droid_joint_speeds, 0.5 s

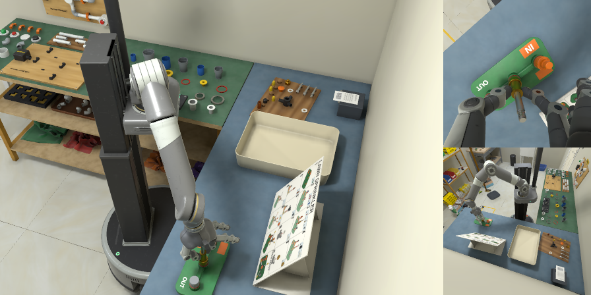R joints 78 47 9 90 -13 53 -118, 274 -563 98, 10 6 -99, 85 52 12, 16, tips 0 -21 175, 30 117 163, 0 18 177, -30 118 163. Torso joints 828. Base. Camera 337 -1371 1413, 0 70 -71, 100 -1 0

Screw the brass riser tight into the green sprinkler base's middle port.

[-0.41, -0.12, -0.51, 0.24, 0.61, -0.38, 1.81, 0.99, 0.000, 0.000, 0.000, 0.000, -0.022, 0.015, 0.000, 0.000, 0.000, 0.000, -0.024, 0.016, 0.000, 0.000, 0.000, 0.000]
